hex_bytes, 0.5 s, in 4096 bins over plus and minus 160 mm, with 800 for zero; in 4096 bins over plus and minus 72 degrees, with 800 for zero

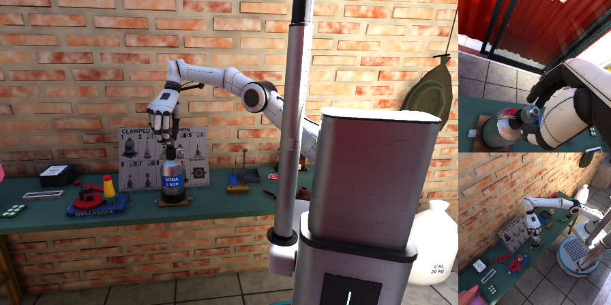R -235 304 1019, -1 100 0, -29 0 -96, 43, tips 21 34 176, 33 99 178, 9 98 178, -14 57 94, -31 55 84. Base. Camera 586, 0 33 94, 100 -1 0

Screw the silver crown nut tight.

7FE8017FC8017FC81DCBF7FE87B80280077780080077B7FF800800800800800800800800800
